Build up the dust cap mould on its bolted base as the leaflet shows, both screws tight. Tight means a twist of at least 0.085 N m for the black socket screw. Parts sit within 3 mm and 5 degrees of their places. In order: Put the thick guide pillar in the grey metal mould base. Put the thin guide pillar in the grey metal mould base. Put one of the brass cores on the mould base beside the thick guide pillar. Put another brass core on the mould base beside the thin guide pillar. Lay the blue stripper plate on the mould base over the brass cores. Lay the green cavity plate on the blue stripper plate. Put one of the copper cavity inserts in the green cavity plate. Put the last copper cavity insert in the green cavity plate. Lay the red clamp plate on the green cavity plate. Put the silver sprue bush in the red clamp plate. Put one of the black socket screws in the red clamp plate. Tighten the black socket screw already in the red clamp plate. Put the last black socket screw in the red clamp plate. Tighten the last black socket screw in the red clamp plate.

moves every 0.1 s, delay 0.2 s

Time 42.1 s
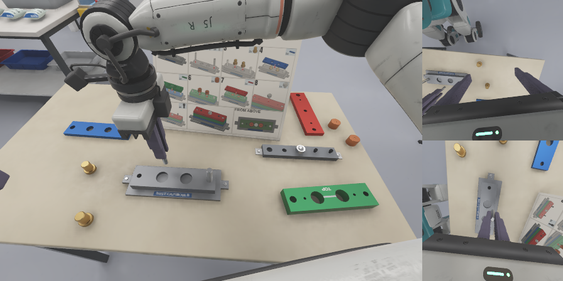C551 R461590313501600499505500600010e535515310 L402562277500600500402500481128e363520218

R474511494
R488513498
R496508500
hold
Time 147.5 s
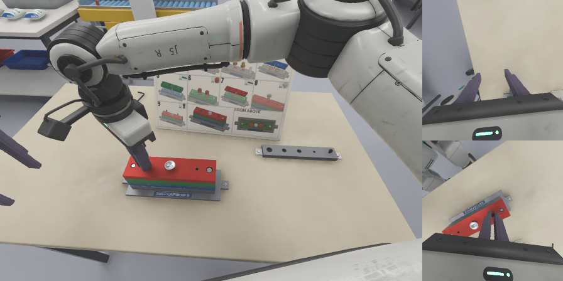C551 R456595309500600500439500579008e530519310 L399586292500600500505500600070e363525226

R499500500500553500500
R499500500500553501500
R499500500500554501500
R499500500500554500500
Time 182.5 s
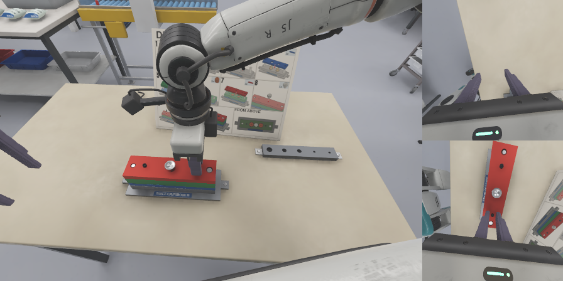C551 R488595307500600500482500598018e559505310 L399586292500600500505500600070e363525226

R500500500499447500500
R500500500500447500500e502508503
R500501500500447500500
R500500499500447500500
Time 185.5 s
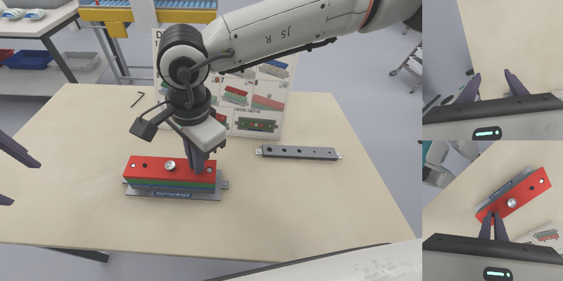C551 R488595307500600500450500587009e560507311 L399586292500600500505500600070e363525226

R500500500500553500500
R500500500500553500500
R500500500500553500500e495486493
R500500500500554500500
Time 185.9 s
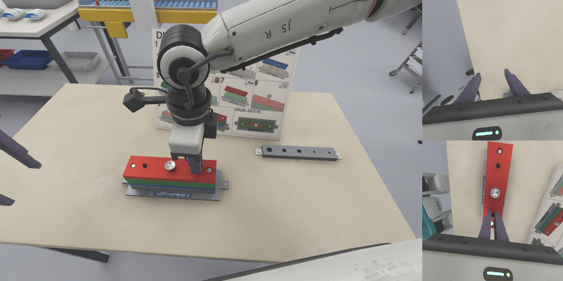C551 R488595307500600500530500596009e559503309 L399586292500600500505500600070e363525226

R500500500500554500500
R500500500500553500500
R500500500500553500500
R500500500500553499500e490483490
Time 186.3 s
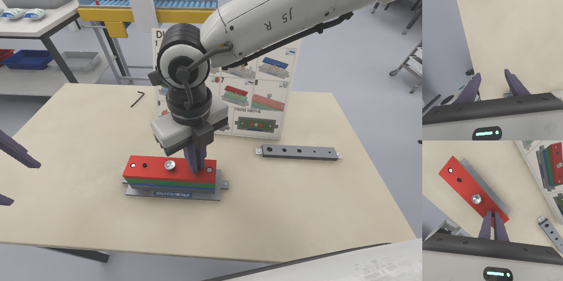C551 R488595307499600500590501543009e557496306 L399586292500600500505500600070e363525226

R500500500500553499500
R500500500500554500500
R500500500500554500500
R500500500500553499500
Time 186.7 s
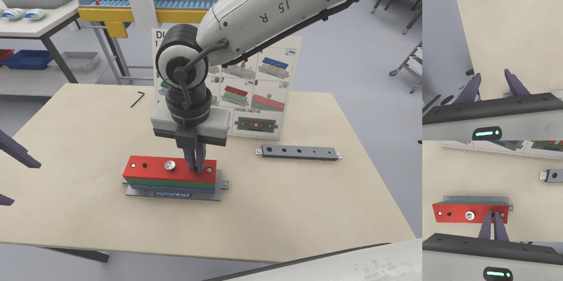C551 R488595307499600500592500462009e553489302 L399586292500600500505500600070e363525227

R500500500500549499510
R500500500500530500500
R500500500500510500500
hold
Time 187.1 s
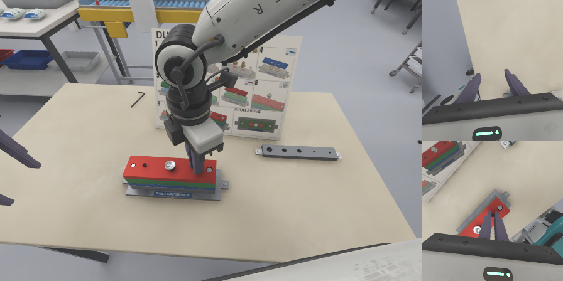C551 R488595307500600500551500414011e549485298 L399586292500600500505500600070e363525227

R500500501501496499500
R500500500501477500500
R500500500500456500500
R500500500500448500500
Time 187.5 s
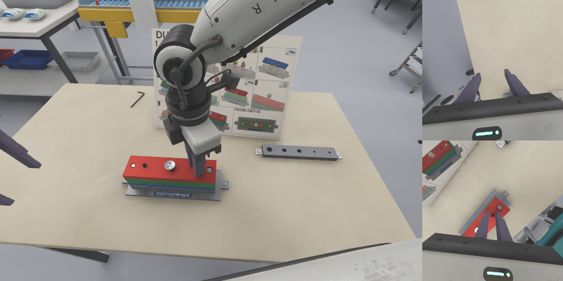C551 R488595307500600501560501420019e549485298 L400586292500600500505500600070e363525227

R500500500500447500500
R500500500500447500500
R500500500500447500500
R500500500500447500500e506513508
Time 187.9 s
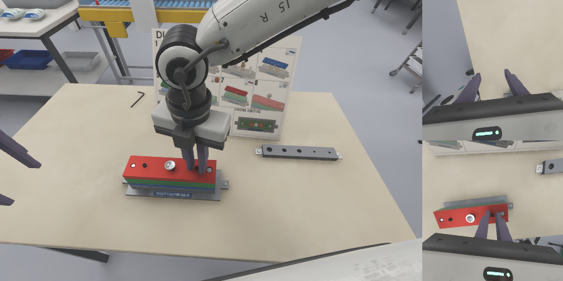C551 R488595307500600500599500489019e554492304 L399586292500600500505500600070e363525226

R500500500500447500500
R500500500500447500500
R500500500500447500500
R500500500500447500500e504510505
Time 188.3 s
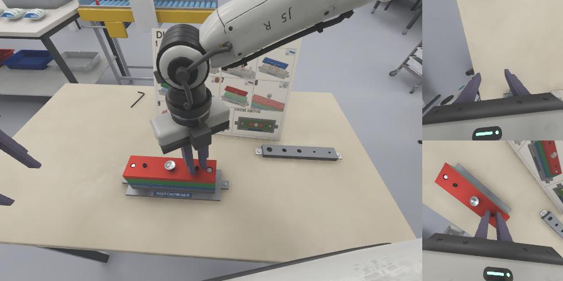C551 R488595307500600500575500566019e557499307 L399586292500600500505500600070e363525226

R500500500500447500500
R500501500500446500500
R499501500500446500500
R500500500500447500500
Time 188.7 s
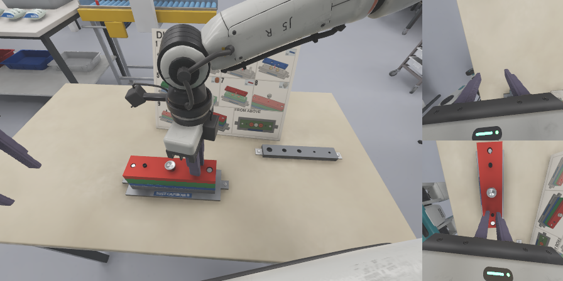C551 R488595307500600500503500600019e559504310 L399586292500600500505500600070e363525226

R500500500500447500500e503509503
R500500500500447500500
R500500500500447500500
R500500500500447500500
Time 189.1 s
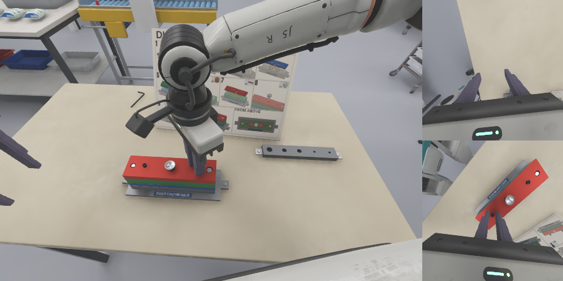C551 R488595307500600500428499570019e561509312 L399586292500600500505500600070e363525226

R500500500500447499500e500508503
R500500500500447499500
R500500500500447500500e502507502
R500500500500447500500
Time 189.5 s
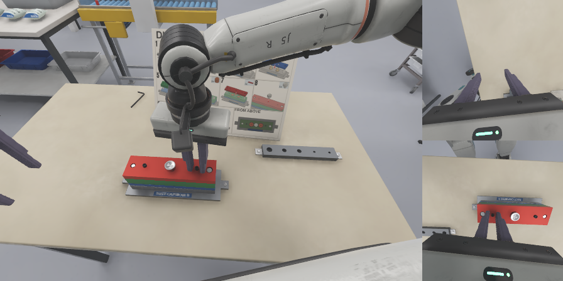C551 R488595307500600500400500495019e561514313 L399586292500600500505500600070e363525226

R500500500500446500500
R500500500500446500500e500505501
R500500500500451500481
R500500500500469500500
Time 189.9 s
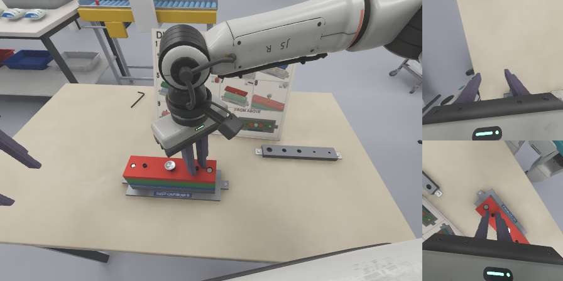C551 R488595307500600500436500423019e562516314 L399586292500600500505500600070e363525226

R500501500500488500500
hold
hold
R500500500
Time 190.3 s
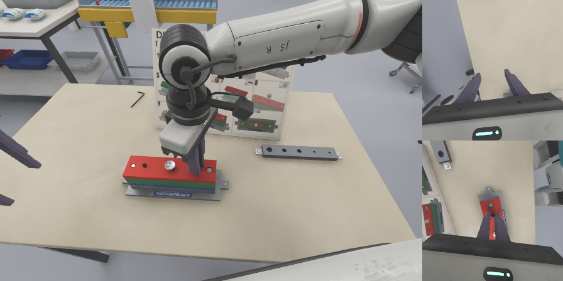C551 R488595307500600500461500408009e562518314 L399586292500600500505500600070e363525226

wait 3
R500500500500523500500
R500500500500546500500
R500500500500553500500e498491498
R500500500500553500500
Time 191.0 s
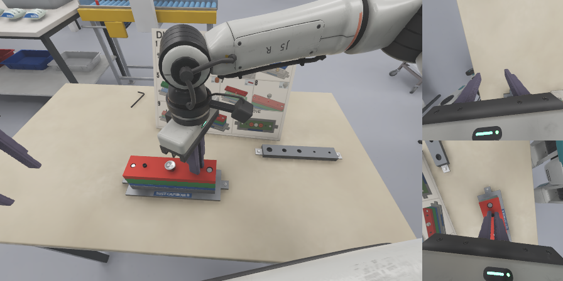C551 R488595307500600500439500421009e562517314 L399586292500600500505500600070e363525226

R500500500500553500500
R500500500500553500500
R500500500500553500500e497490497
R500500500500554500500
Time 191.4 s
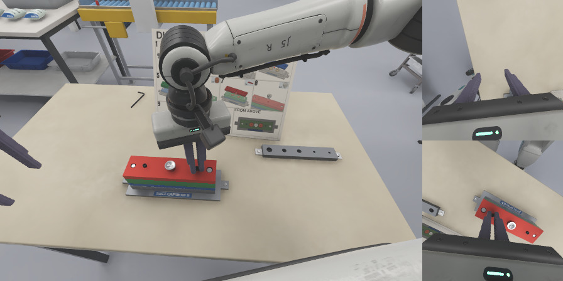C551 R488595307500600500400500491009e562513313 L399586292500600500505500600070e363525226

R500500500500554500500
R500500500500553500500e498490497
R500500500500553500500
R500500500500554500500
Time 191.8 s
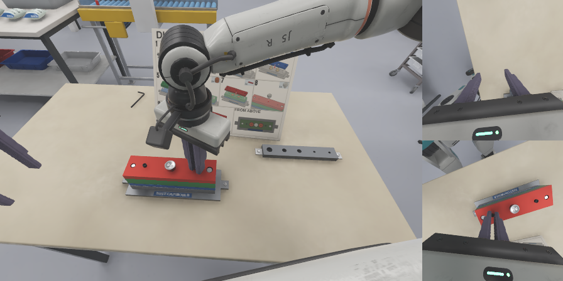C551 R488595307500600500426500567009e561509312 L399586292500600500505500600070e363525226

R500500500500554500500e496487495
R500500500500553500500
R500500500500553500500
R500500500500553500500
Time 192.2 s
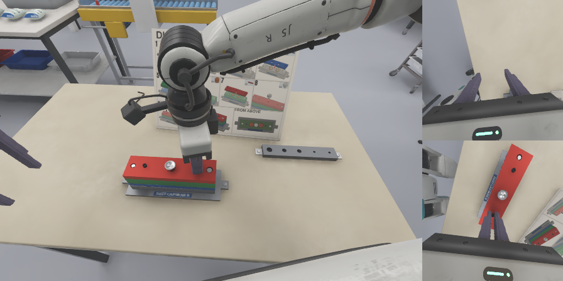C551 R488595307500600500499500600009e559504310 L399586292500600500505500600070e363525226

R500500500500553500500e495487494
R500500500500554500500
R500500500500554500500
R500500500500553500500e493485492
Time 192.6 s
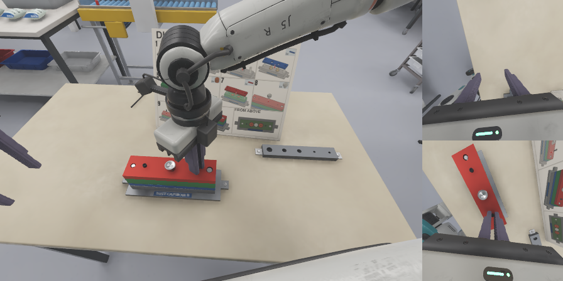C551 R488595307500600500573500568009e557498307 L399586292500600500505500600070e363525226

R500500500500553500500
R500500500500553500500
R500500500500553500500
R500500500500554500500
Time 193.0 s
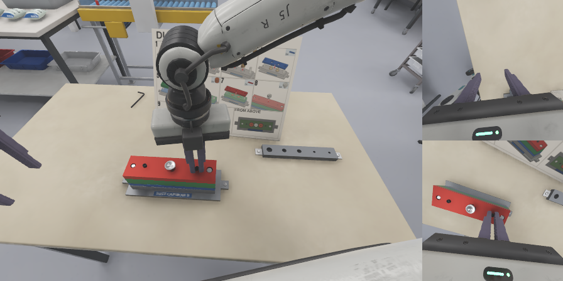C551 R488595307500600500600500492009e554492304 L399586292500600500505500600070e363525227

R500500500500554500500
R500500500500549500510e487484486
R500500500500530500500
R500500500500510499500
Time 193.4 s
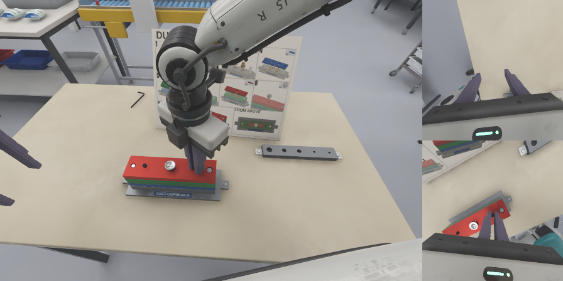C551 R488595307499600500569500428009e551488300 L399586292500600500505500600070e363525226

hold
R500500500500496500500
R500500500500477500500
R500500500500456500500
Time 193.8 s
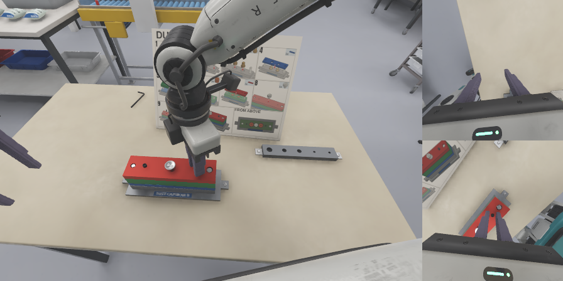C551 R488595307500600500548500412019e549485298 L399586292500600500505500600070e363525226

R500500501500448500500
R500500500500447500500
R500500500500447500500
R500500500500447500500
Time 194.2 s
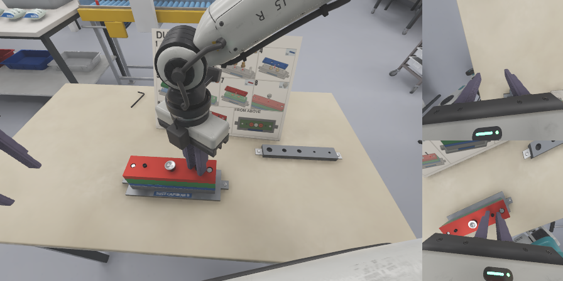C551 R488595307500600500591500459019e553491303 L399586292500600500505500600070e363525226

R500500500500447501500
R500500500500447501500
R500500500500447500500e505511506
R500500500500447500500
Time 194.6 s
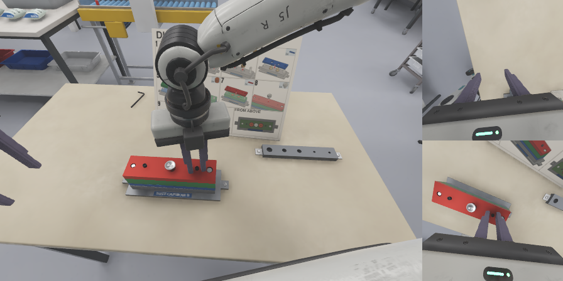C551 R488595307500600500595500530019e556497306 L399586292500600500505500600070e363525226

R500501500500447500500
R500501500500447500500
R500500500500446500500e503510504
R500500500500446500500
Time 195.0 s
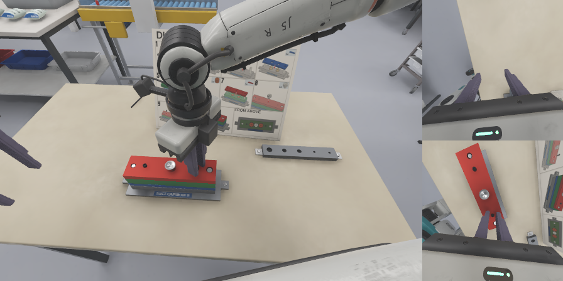C551 R488595307500600500533500594019e559504310 L399586292500600500505500600070e363525226

R500500500500447500500
R500500500500447500500
R500500500500447500500e502508503
R500500500500447500500
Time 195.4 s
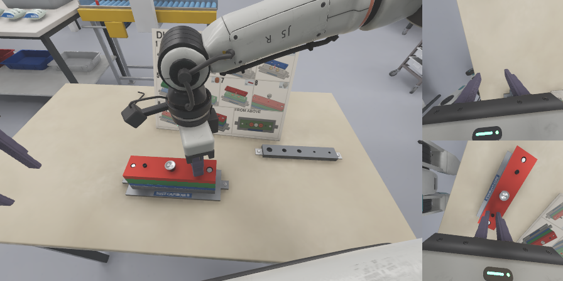C551 R488595307500600500453500588019e561509312 L399586292500600500505500600070e363525226

R500500500500447500500
R500500500500447500500
R500500500500447500500e501508502
R500500500500447499500
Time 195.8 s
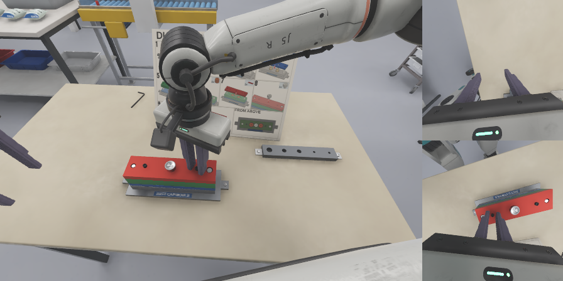C551 R488595307499600500403499526019e562513313 L399586292500600500505500600070e363525226

R500500500500447499500
R500500500500450500481e501505501
R500501500500468500500
R500500500500488500500
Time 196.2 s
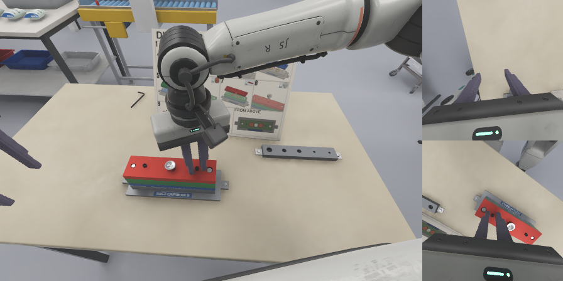C551 R488595307500600500415500447019e562516314 L399586292500600500505500600070e363525226

hold
hold
hold
hold
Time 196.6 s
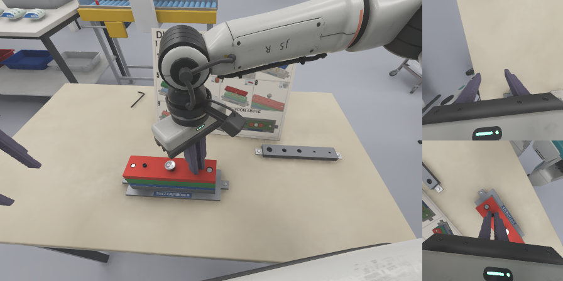C551 R488595307500600500427500432008e562516314 L399586292500600500505500600070e363525226

R500500500500523500500
R500500500500546500500
R500500500500553500500e499491498
R500500500500553500500
R500500500500553500500
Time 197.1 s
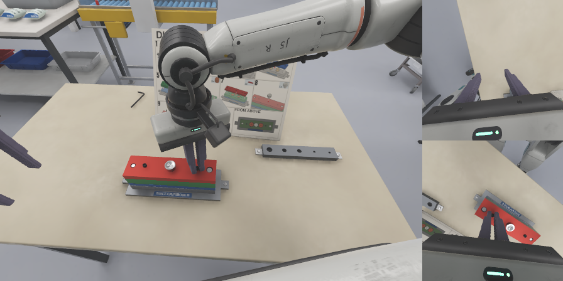C551 R488595307500600500402500481008e562514313 L399586292500600500505500600070e363525226

R500500500500553500500
R500500500500554500500e496488496
R500500500500554500500
R500500500500553500500
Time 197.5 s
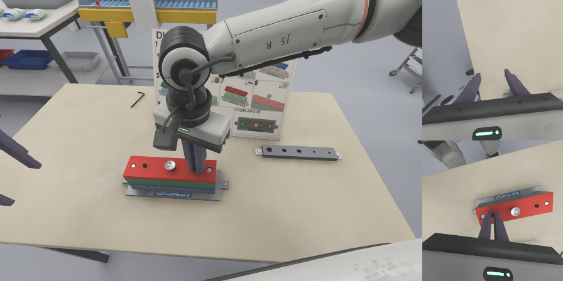C551 R488595307500600500419500559008e561510312 L399586292500600500505500600070e363525226

R500500500500553500500
R500500500500554500500
R500500500500554500500e496487495
R500500500500553500500
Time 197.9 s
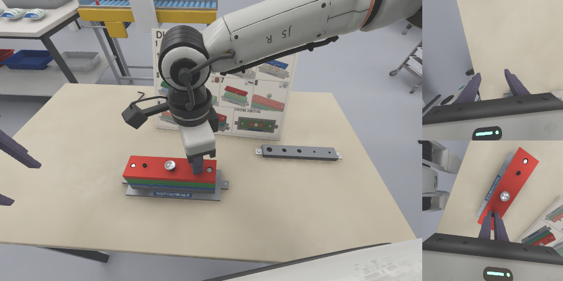C551 R488595307500600500489500599008e560506311 L399586292500600500505500600070e363525226

R500500500500553500500
R500500500500553500500
R500500500500553500500e493486493
R500500500500554500500
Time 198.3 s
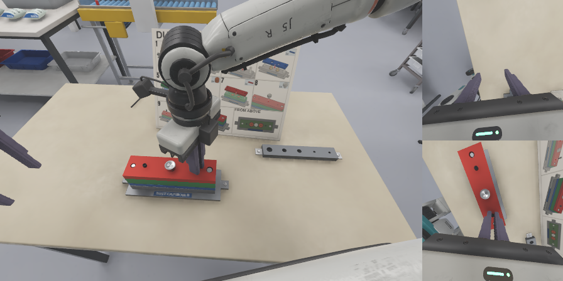C551 R488595307499600500565500576008e558501309 L399586292500600500505500600070e363525226

R500500500500554500500
R500500500500553500500
R500500500500553500500
R500500500500553500500e491484490
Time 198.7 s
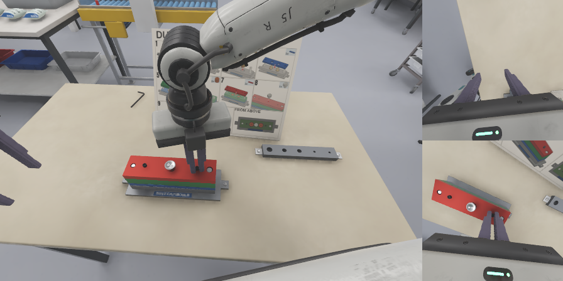C551 R488595307499600500600501503008e556495305 L399586292500600500505500600070e363525226

R500500500500553500500
R500500500500554500500
R500500500499550500500
R500500500499531500500
